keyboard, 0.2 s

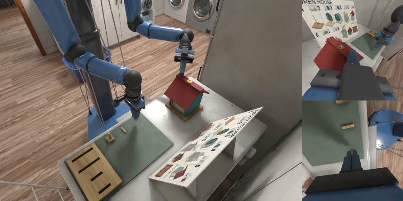R -64 688 535, 1 100 -1, -65 1 76, 6. L 160 551 696, -17 35 -92, -98 1 19, 0. Base. Camera 1605, 1 74 68, 100 -2 0

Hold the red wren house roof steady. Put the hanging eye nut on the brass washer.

R> d10 r35 w4 k2 q6 l3 x5
